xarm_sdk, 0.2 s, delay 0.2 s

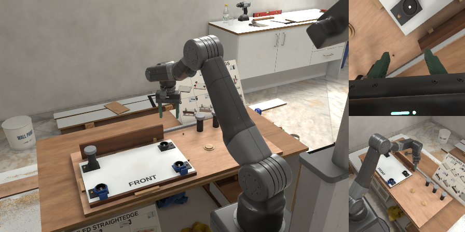R 682 59 985, 0 1 -100, 52 85 0, 66. Base. Camera -508 520 1671, 81 -33 -48, -39 -92 -3
arm.set_servo_cartesian([681.7, 59.4, 985.2, 179.8, -0.4, 148.7])
arm.set_gripper_position(513)
base.move(0.0, 0.0, 0.0)

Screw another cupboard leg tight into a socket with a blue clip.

arm.set_servo_cartesian([699.8, -51.9, 981.7, 180.0, -0.3, 172.8])
base.move(0.0, 0.1, 0.0)
